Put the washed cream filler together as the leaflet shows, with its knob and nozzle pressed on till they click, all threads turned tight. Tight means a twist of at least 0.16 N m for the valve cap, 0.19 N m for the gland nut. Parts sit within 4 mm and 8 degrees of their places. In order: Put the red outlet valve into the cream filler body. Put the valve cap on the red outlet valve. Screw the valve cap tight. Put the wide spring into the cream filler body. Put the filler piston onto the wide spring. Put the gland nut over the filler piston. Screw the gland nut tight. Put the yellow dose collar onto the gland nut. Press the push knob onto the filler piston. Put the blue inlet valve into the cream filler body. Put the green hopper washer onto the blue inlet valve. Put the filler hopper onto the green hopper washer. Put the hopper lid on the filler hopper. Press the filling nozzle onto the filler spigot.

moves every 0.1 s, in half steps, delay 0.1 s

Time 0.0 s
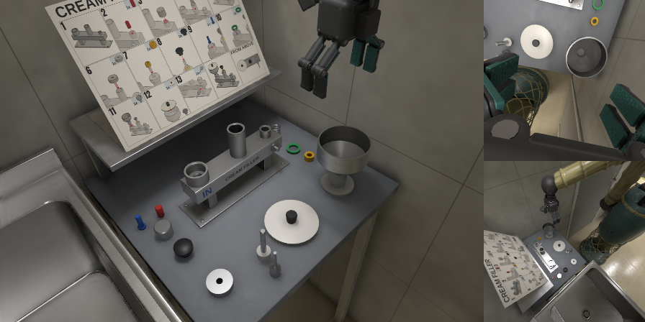C543 R542582390500600500580500560112e564481280

hold
Re512496504
Re532488512
Re546484518
Re544484516
R499498498
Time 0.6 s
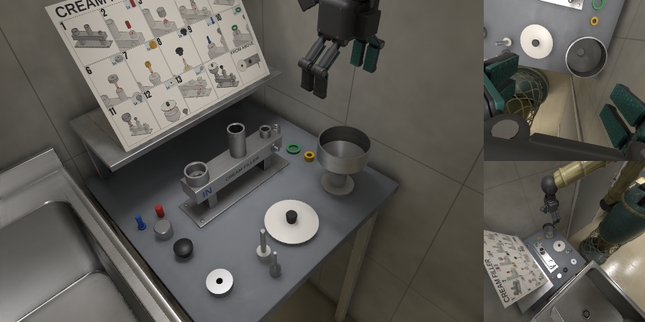C543 R542582390500600500580500560112e569479282

hold
hold
hold
hold
B500500505
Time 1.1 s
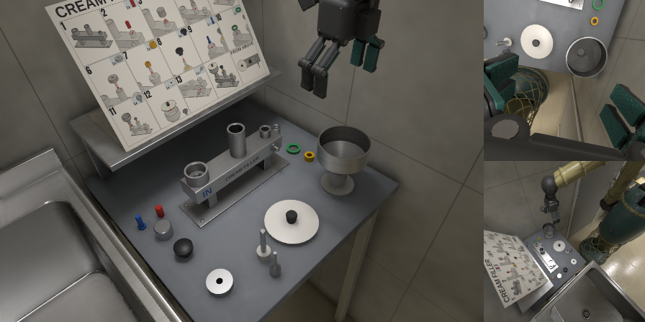C543 R542582390500600500580500560112e572478283

B500500519
R496500499 B500500537
B500500551
R495500498 B500500556
R497498499 B500500552
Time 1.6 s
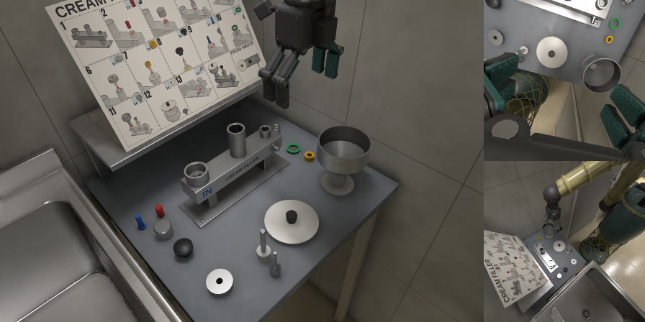C543 R521582384500600500573500569112e565478282

B500500540
B500500522
R504500501
R507500502
hold
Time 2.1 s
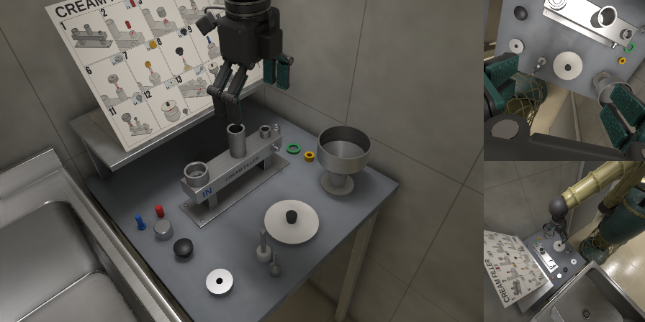C543 R505582376500600500566500575112e557478278

hold
hold
hold
R466514493503508501490
R430532487503516503477
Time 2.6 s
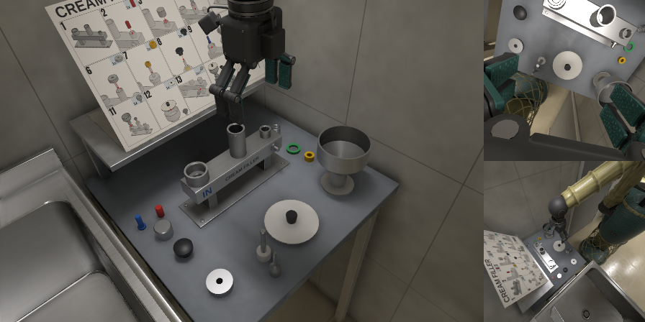C543 R505582377499600500566500575112e557478279

R407548484504520505500e449524505
R405554484505522507484e462522518
R411560487505522507500e471520531
R412566491505522507485e466524537
R411574493505524507500e466526542
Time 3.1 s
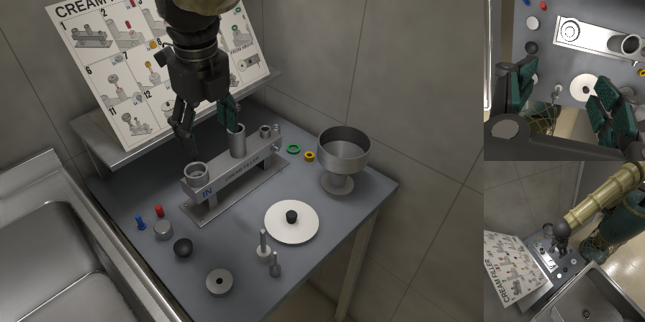C543 R481596373496600505579500561073e546484282

R415580494505524509485e458532538
R425584499505522509500e459536540
R432588500505522509492e455540541
R438594505503524509500
R445598507503524509500e449550535
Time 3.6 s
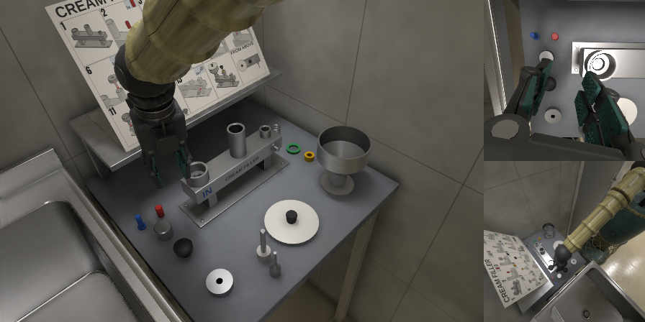C543 R460618373492599510590503543044e534493292

R453602510503522509500e456552543
R460602514503522509500e454554537
R474590516503520509500
R482570510503516508500
R492538507
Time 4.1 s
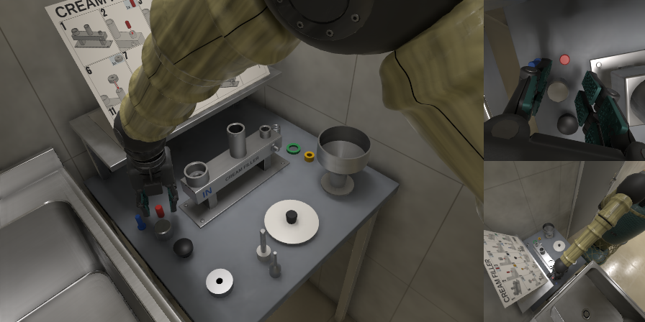C543 R450644376487598514597509524044e520507301

hold
hold
hold
hold
hold
R496518512500500500493
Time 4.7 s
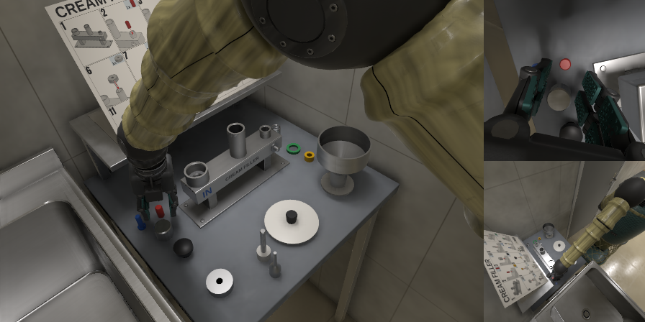C543 R449647376486598515597510522044e518510302

R492534524500500500489
R488540526
R486528520
R490512508
hold
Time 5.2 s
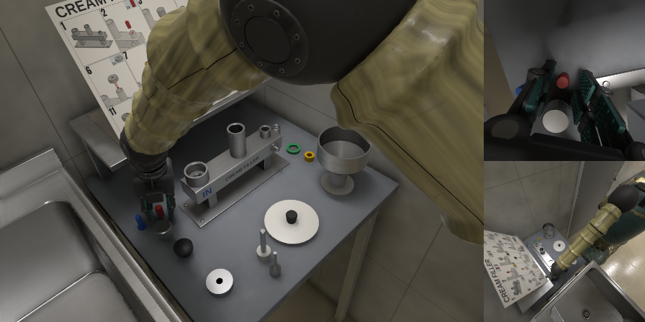C543 R447654381486598515597510522033e515516308

R500500500
R502500499500500500475
hold
hold
hold
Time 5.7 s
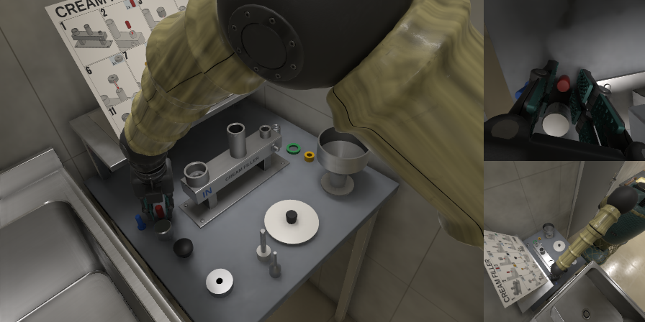C543 R446655382486598515597510522019e514517308

hold
hold
R511470488500500500495
R522438479
R526410489499496496500
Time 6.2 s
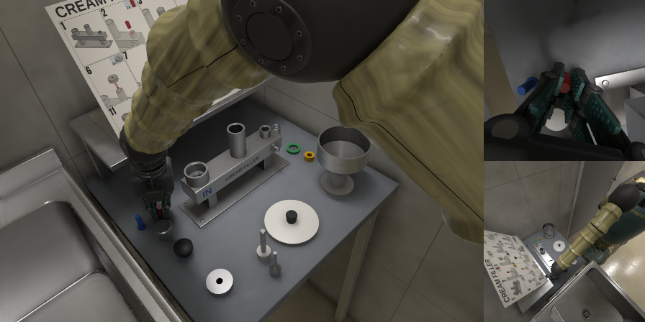C543 R448651380486598515597510522013e516515307

R525402504495494493500
R529402524493492492500
R541402532493492492500
R554406540495492491500
R563418548495492491500
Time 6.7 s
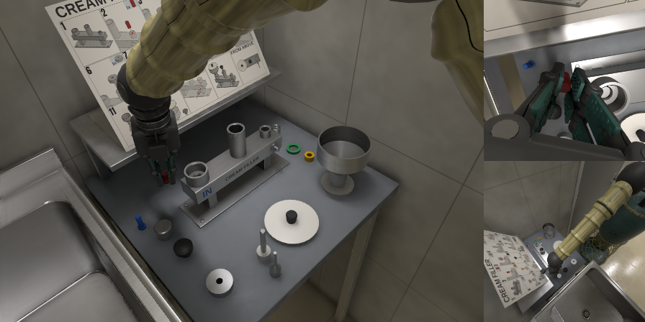C543 R457625384491599510596506528013e527502304

R572432553495492491500
R577442558495492493500
R583450560494492494500
R586458563493492492500
R589474566495492491500
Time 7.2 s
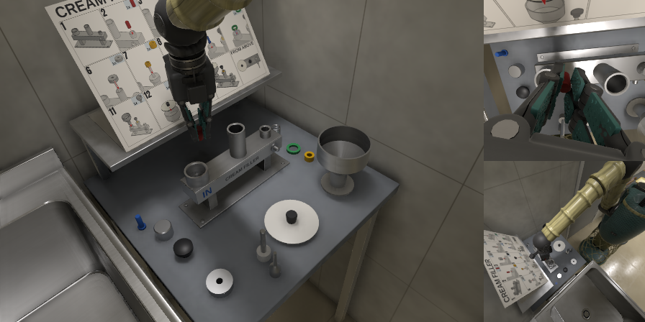C543 R477608398496600505594502535013e543494311

R589486566495492491500
R589496566495492493500
R588512564494492494500
R583536560494492494500
R571556551495492493500
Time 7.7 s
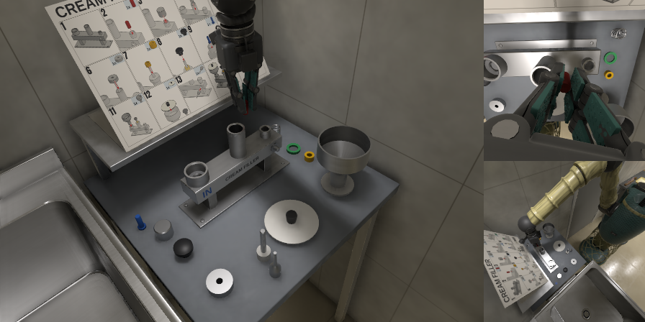C543 R501608416502600499591498542013e555494325

R545566533495494493500
R525562517496496495500
R508538506
hold
hold
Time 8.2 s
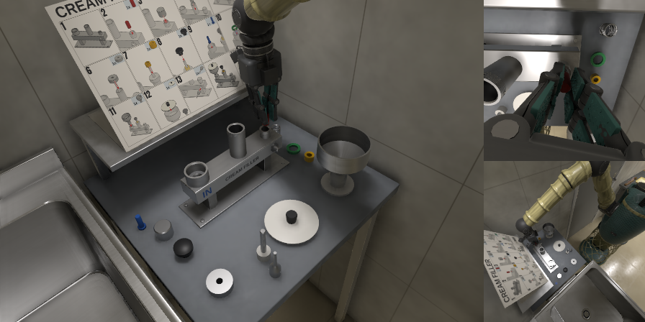C543 R510621423506600495589497546013e557501337

hold
hold
hold
R499500498
hold
R497500499
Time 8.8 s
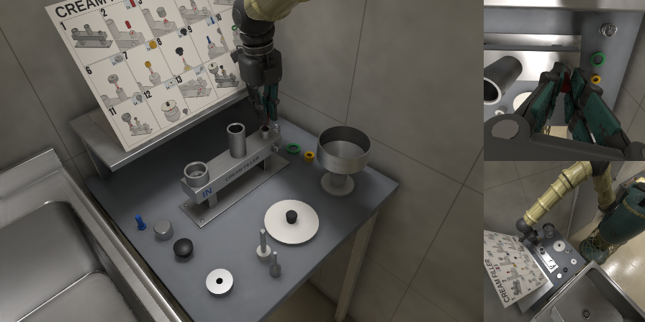C543 R510621422506600495589497546013e557501336

hold
hold
hold
R499506498
R499514496
R499520496
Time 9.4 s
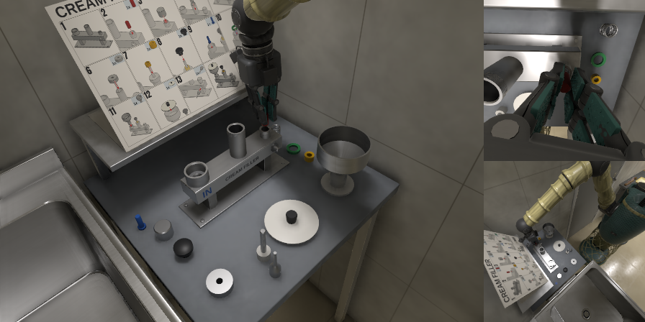C543 R510622422506600495589497546013e557501337

R499520498
R501520497
R501520497
R500512500
hold
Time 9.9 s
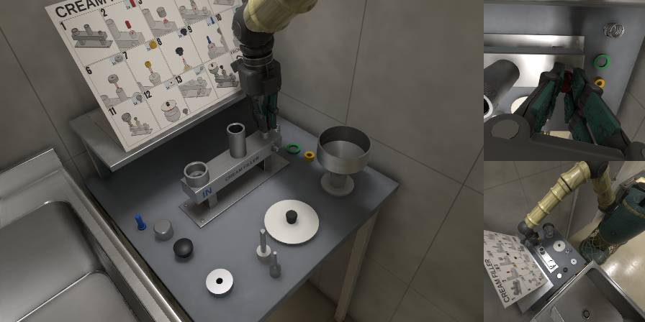C543 R510627422506600495589497546013e556503338

hold
hold
R499500498
R499500498500500500518
hold
hold
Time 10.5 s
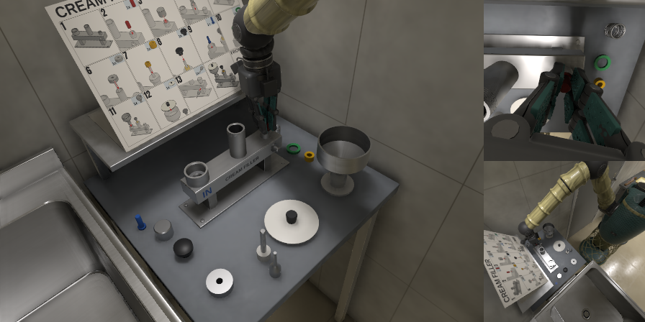C543 R510628422506600495589497546016e556503338

hold
R501496497
R505482490501498502500e506486487
R511468477501498502505e514474474
R520470459501496502500e520466467
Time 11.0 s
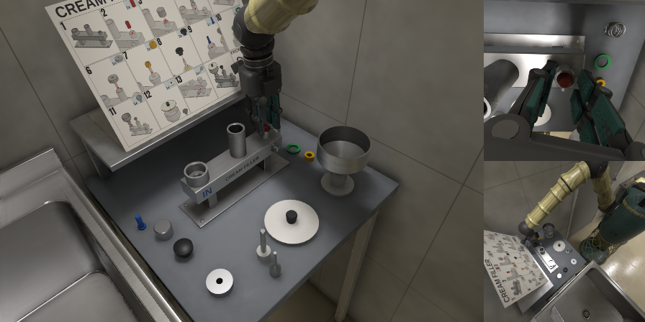C543 R510627421506600495589497546031e556502337

R526482442500496500508
R519492421500494500500
R507496404501492502505
R486500395501492502500
R471506394501494502505
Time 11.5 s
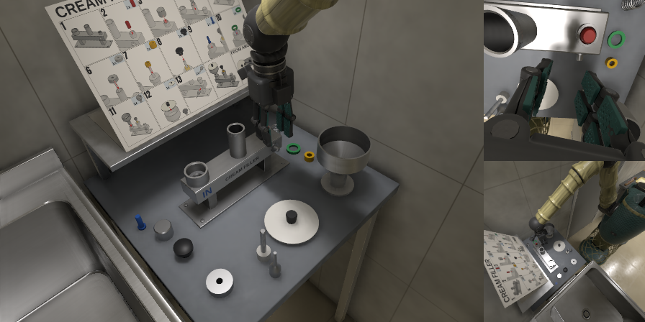C543 R515623404504600496586498550045e561491325

R454514400500492500500
R444518407498492501504
R434522415499492503500
R426524422501494502505
R418526429501494502500
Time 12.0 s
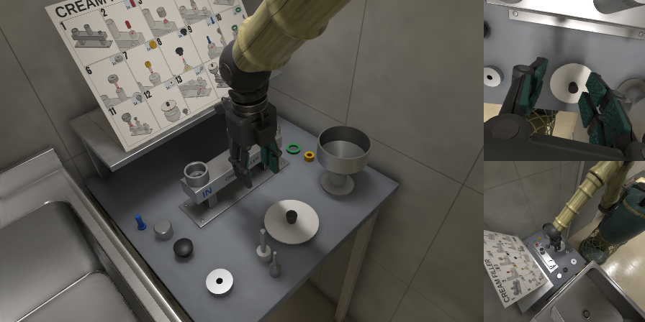C543 R502626378503600498583499556055e555487311

R412530436499492503503
R407532448499492503500
R403534460501492504500
R399538472501492504500
R399540485501494502500
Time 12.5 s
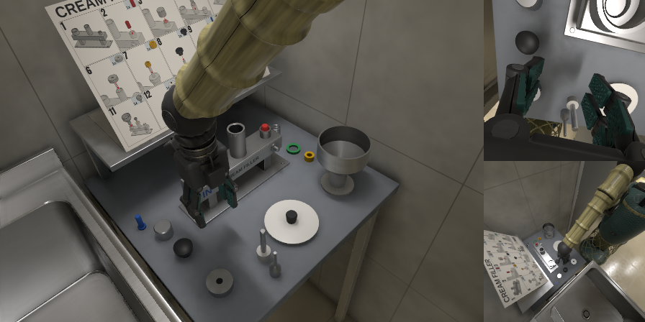C543 R479634363502600499579499562063e540493304

R401542507501494502500
R407544526501492504500
R424538537501494504500
R445528536501496504500
R472512523
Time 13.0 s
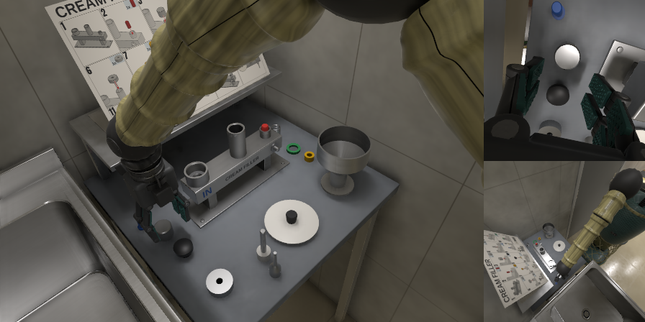C543 R454646365501600500575499566063e524508310

R493502509
hold
R501500502
R501504502500500500496
R501520502
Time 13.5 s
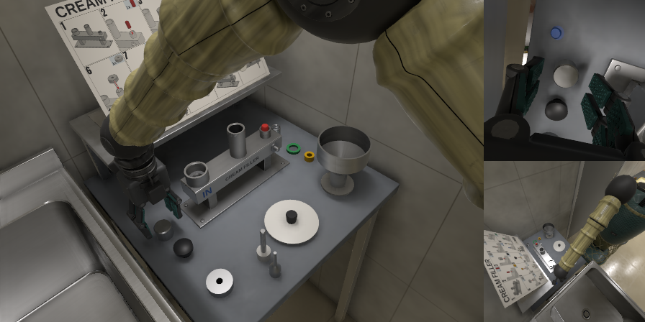C543 R450647368500600500574500567063e522511312

R501538502500500500493
R501544502
R500536500
R502516499
R501504497
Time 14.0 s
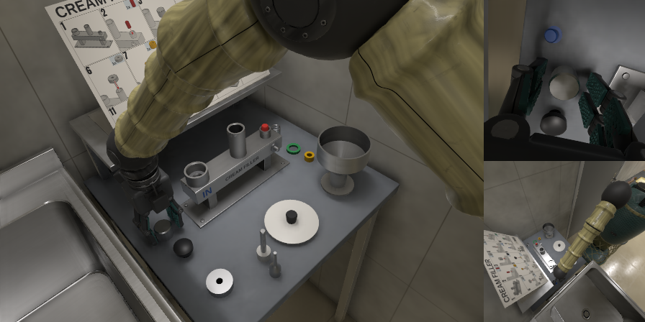C543 R450656369500600500574500567056e519515315

hold
R500500500500500500472
hold
hold
hold
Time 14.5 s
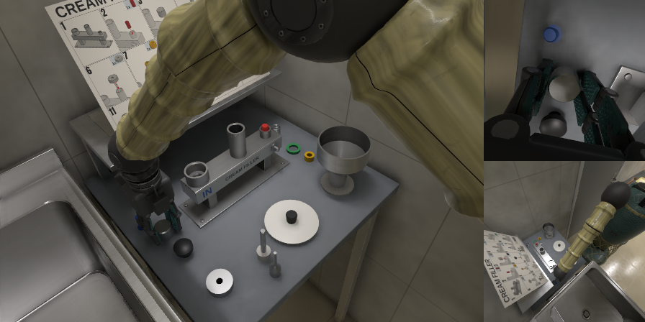C543 R450656368500600500574500567038e519516315

hold
hold
R500466500
R503430503
R508404506
R514398510
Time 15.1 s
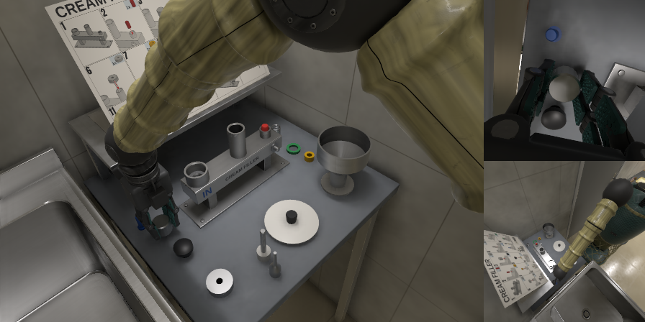C543 R450649369500600500574500567037e521512313

R519398519
R526402527
R538408535
R547418543
R556430550
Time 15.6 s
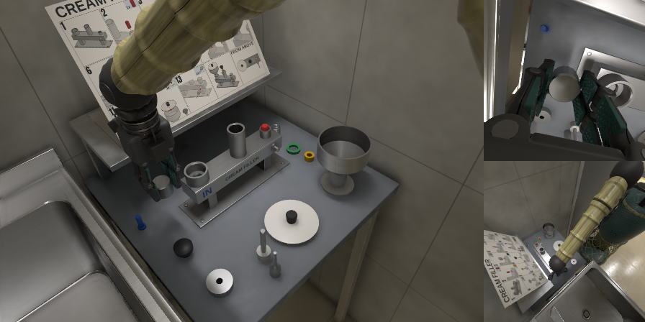C543 R457623374500600500574500567037e534500310

R562438555
R568450561e548478515
R571460564e545482520
R574474565
R574482567
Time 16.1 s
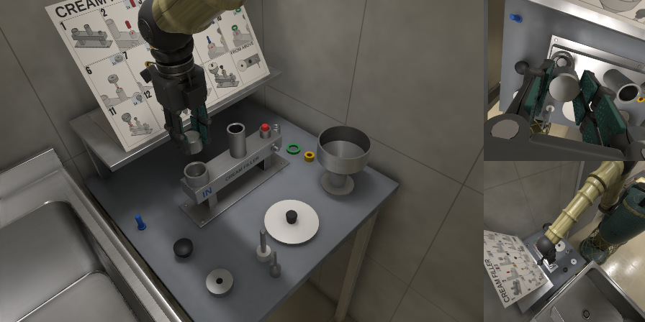C543 R474608390500600500574501567037e548493315

R577492568
R578500570
R577512568
R574522567502500499500
R569536563
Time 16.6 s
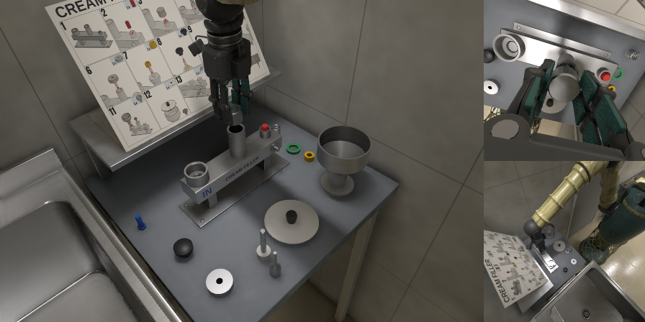C543 R492606406500600499574501567037e560492326

R564546556
R547552543
R531546527
R515526512
hold
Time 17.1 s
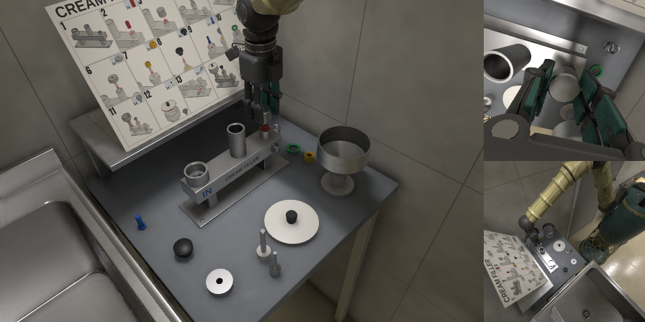C543 R509619421500600500574500567037e566497337

hold
hold
hold
hold
R499504498
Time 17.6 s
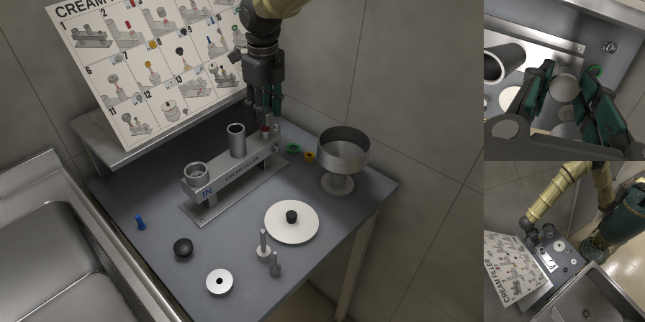C543 R510620422500600500574500567037e566497338

R500512500
R500516500
R500516500
R499516498
R499516498
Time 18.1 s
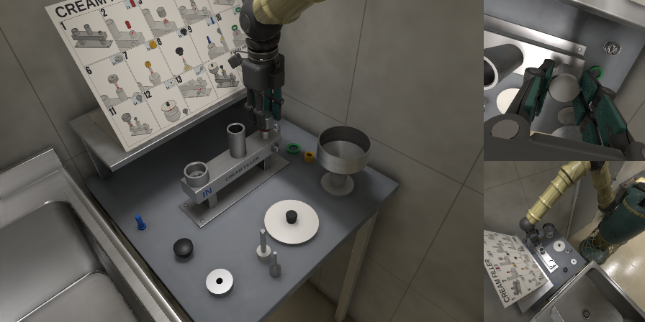C543 R510623422500600500574500567037e565499339

R499516498
R500516500
R500510500
hold
hold
